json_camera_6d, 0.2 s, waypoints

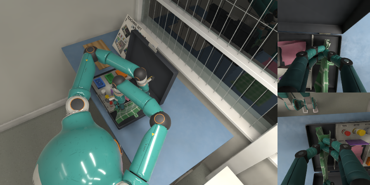R -118 86 1170, -8 59 80, -54 -70 46, 0, tips 0 -6 145, 12 6 147, -12 3 146. L 41 7 1244, 14 45 88, 55 71 -45, 0, tips 0 7 145, 12 -5 146, -12 -5 147. Base. Camera 1129, 7 -60 -80
{"right": {"position": [-0.118, 0.086, 1.170], "rotation": [-0.836, 0.399, -0.378, -0.543, -0.702, 0.461], "gripper": 0.000, "thumb": [0.000, -0.006, 0.145], "index": [0.012, 0.006, 0.147], "middle": [-0.012, 0.003, 0.146]}, "left": {"position": [0.041, 0.007, 1.244], "rotation": [0.825, -0.547, 0.144, 0.547, 0.706, -0.449], "gripper": 0.000, "thumb": [0.000, 0.007, 0.145], "index": [0.012, -0.005, 0.146], "middle": [-0.012, -0.005, 0.147]}, "base": [0.000, 0.000, 0.000]}

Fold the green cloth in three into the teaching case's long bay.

{"right": {"position": [-0.128, 0.085, 1.192], "rotation": [-0.836, 0.399, -0.376, -0.543, -0.703, 0.460], "gripper": 0.000, "thumb": [0.000, 0.010, 0.137], "index": [0.012, -0.008, 0.140], "middle": [-0.012, -0.008, 0.140]}, "left": {"position": [0.030, 0.006, 1.266], "rotation": [0.826, -0.545, 0.141, 0.544, 0.708, -0.451], "gripper": 0.000, "thumb": [0.000, -0.010, 0.136], "index": [0.012, 0.008, 0.140], "middle": [-0.012, 0.010, 0.140]}, "base": [0.000, 0.000, 0.000]}
